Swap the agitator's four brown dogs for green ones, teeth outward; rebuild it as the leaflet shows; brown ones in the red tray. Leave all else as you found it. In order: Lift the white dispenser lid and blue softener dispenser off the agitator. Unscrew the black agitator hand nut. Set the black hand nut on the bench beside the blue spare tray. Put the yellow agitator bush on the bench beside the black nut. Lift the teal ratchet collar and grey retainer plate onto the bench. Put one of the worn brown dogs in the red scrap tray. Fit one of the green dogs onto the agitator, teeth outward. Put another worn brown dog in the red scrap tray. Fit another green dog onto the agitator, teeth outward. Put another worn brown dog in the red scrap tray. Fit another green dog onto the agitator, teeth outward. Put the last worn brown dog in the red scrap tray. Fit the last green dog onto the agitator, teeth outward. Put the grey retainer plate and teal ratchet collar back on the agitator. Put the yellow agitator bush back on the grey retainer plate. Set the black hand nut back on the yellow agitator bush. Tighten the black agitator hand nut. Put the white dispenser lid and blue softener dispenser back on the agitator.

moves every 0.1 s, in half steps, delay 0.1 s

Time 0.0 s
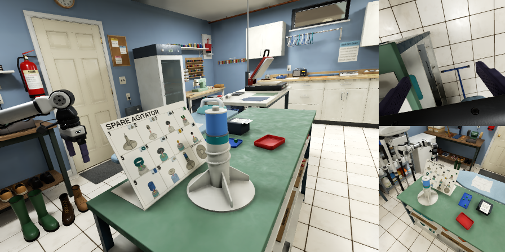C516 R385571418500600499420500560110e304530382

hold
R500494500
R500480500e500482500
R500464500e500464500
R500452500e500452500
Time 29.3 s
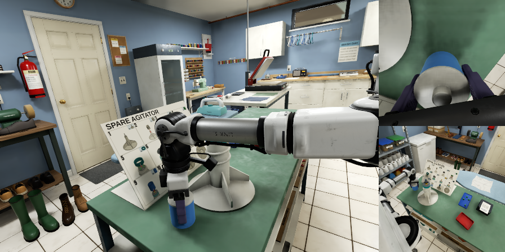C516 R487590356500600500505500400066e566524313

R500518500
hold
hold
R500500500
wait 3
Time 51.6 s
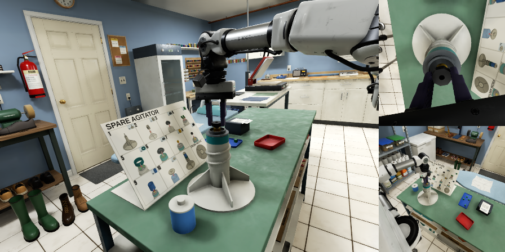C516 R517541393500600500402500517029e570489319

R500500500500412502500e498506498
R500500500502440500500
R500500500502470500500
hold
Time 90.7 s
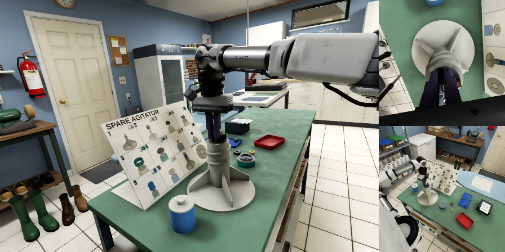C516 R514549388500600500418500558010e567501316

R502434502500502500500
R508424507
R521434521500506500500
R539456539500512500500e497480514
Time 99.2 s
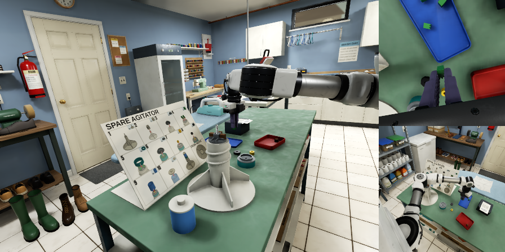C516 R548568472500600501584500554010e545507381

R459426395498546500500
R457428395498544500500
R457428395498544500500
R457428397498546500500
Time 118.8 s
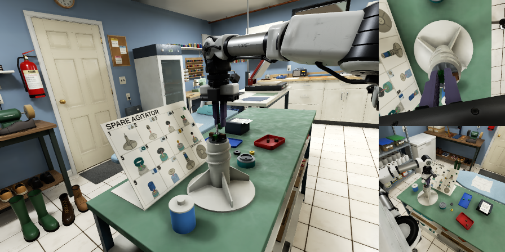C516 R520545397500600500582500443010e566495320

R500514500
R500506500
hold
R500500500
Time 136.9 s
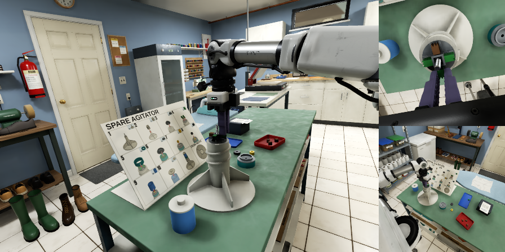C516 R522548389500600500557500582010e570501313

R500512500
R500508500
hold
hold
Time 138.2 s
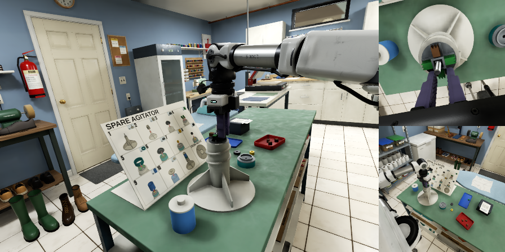C516 R522549389500600500557500582018e570501313

hold
R500494500
R500478500
R500458500
R500440502
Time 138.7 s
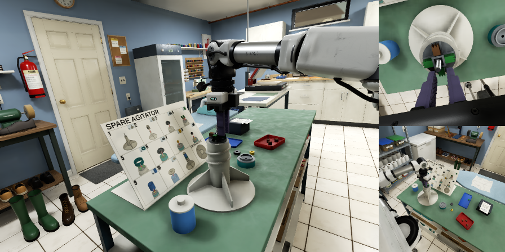C516 R522545389500600500557500582018e570499314

R491438507
R475456518
R462478526
R458494529
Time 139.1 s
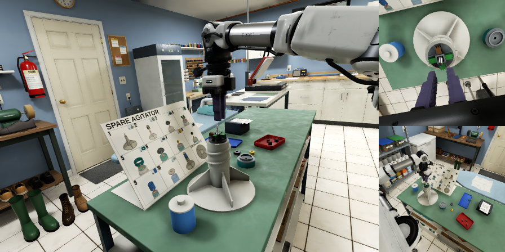C516 R517535393500600500557500582018e567495319

R466506524
R481522513
R494528504
R498518500
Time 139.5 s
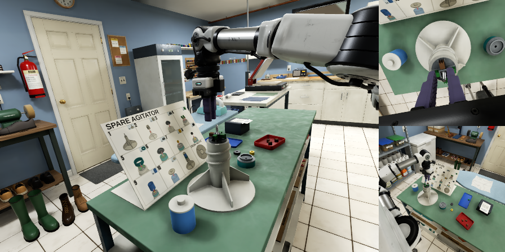C516 R513538396500600500557500582018e564496323

hold
hold
R500514500
R500528500
R500538500
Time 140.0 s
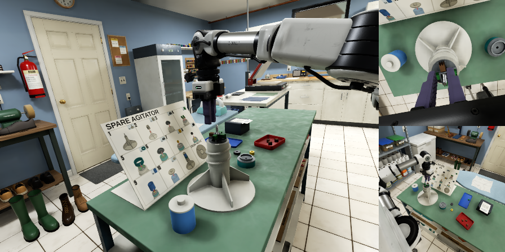C516 R513541396500600500557500582018e564498322

R500540502
R500534500
R500522500
R500510500
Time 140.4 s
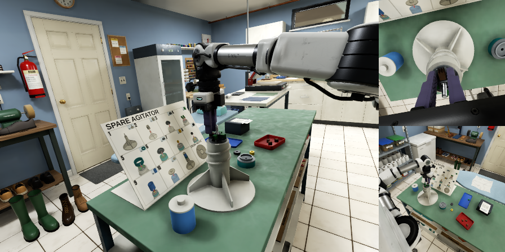C516 R513548396500600500557500582018e563501321

R500504500
hold
R500500500500500500491
hold
R500500500
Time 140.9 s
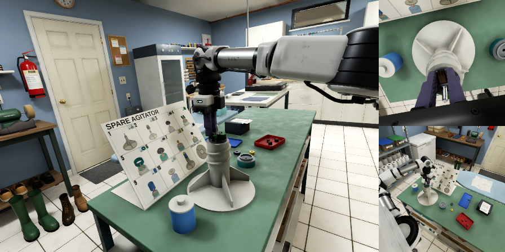C516 R513549396500600500557500582018e563501321

hold
R500500500500500500497
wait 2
R500480500
R500460500
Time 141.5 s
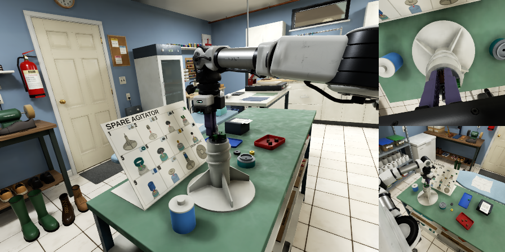C516 R513549396500600500557500582010e563501321

R502436502
R506424506500502500500
R517434519500506500500
R534456534500510498500
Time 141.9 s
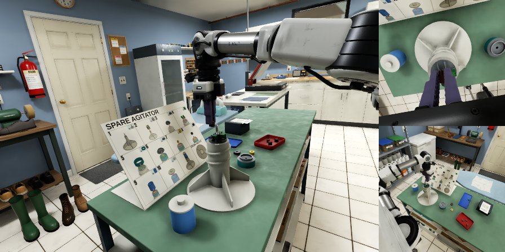C516 R513535397500600500558500582010e564494324

R554478558500514498500
R569494575500520500500
R580508586500524500500
R582518590500524500500
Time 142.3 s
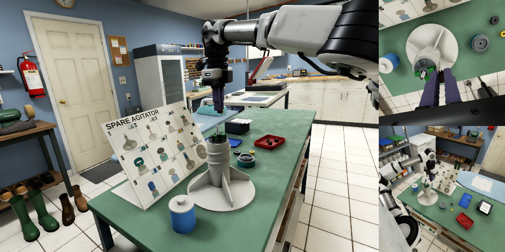C516 R525532409500600500567500574010e561491329

R582530590500524500500
R580542586500526500500
R577554581500526498500
R575560579500524498500
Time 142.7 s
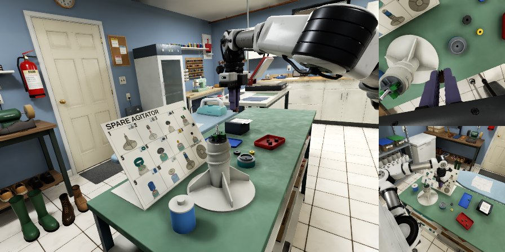C516 R540537425500600500578501563010e557491337

R573564579502524500500
R573566579502524500500e469528576
R573566579502524500500e470532582
R573566579500524500500
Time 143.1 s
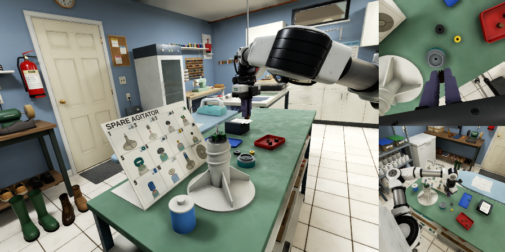C516 R558552444500600499589500546010e549497356

R573564577500526500500
R573564577502526498500
R571568577502524498500
R569570575502522500500
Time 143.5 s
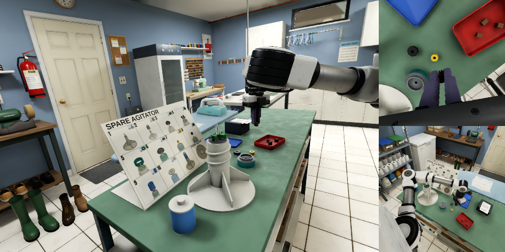C516 R573566460500600500596500529010e546503377

R558576562500518500500
R541578543500512500500
R524566526
R511548513502502500500
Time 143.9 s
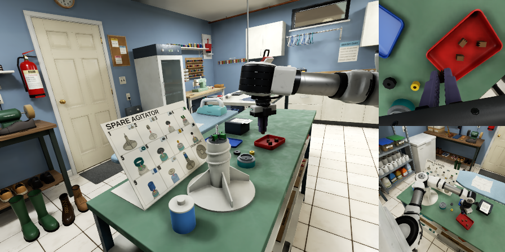C516 R584582471500600499598500518010e546510391

R504526504
hold
R500500500
hold
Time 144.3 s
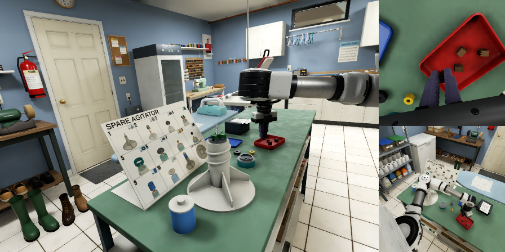C516 R585587473500600500598500517010e546512392

R500502500
R500518502
R500536504
R500542504
R500536502
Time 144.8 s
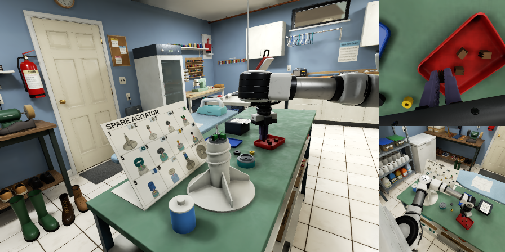C516 R585591473500600500598500517010e546515393

R500522500
hold
hold
R500500500
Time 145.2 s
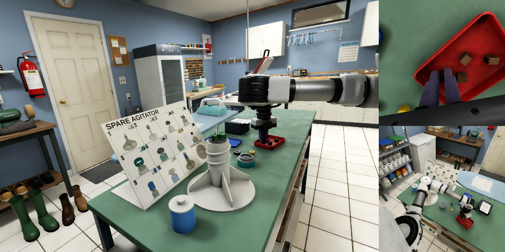C516 R585595473500600500598500518010e546516394

hold
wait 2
R500500500500500500508
hold
hold
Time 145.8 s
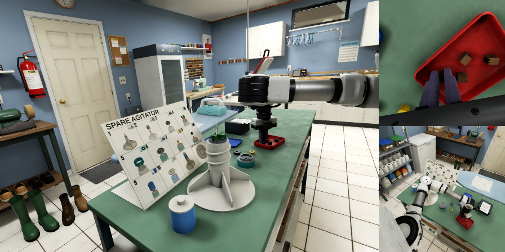C516 R585595473500600500598500518017e546516394

hold
R500494500
R500478500
R496458500
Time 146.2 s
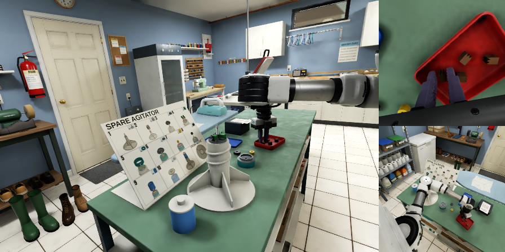C516 R585593473500600500598500518018e546515393

R492438503500502500500
R481436513500506500500
R460454527500514500500
R437476544500520500500
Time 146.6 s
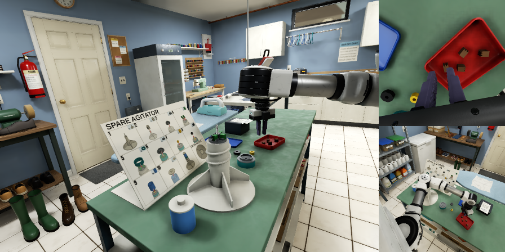C516 R580581476500600500599500513018e547510393

R416492558500526500500
R405500568500530500500
R397502571500534500500
R397502571500534502500
